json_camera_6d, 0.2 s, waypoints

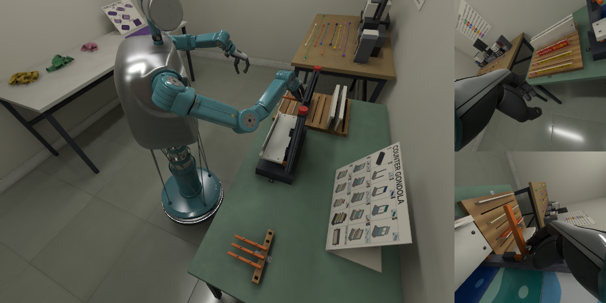R 386 -269 1072, 55 64 53, 36 -76 55, 5, tips 14 37 124, 23 57 125, 6 56 125. L 89 -497 1282, 6 67 74, -96 24 -14, 26, tips 15 -26 124, 23 -68 126, 6 -68 125. Base. Camera 1600, -5 -67 -74
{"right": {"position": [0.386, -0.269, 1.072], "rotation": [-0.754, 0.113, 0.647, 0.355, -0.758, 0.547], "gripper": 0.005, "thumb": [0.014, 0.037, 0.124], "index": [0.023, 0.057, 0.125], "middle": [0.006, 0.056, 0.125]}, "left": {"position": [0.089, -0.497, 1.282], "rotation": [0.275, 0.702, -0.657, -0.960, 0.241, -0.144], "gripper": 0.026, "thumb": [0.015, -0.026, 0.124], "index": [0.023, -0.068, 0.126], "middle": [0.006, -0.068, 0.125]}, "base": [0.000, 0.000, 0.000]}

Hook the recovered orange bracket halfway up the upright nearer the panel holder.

{"right": {"position": [0.386, -0.270, 1.075], "rotation": [-0.776, 0.123, 0.618, 0.362, -0.717, 0.596], "gripper": 0.000, "thumb": [0.015, 0.053, 0.118], "index": [0.022, 0.049, 0.122], "middle": [0.005, 0.048, 0.122]}, "left": {"position": [0.089, -0.497, 1.282], "rotation": [0.275, 0.702, -0.657, -0.960, 0.241, -0.144], "gripper": 0.026, "thumb": [0.015, -0.026, 0.125], "index": [0.023, -0.068, 0.126], "middle": [0.006, -0.067, 0.125]}, "base": [0.000, 0.000, 0.000]}
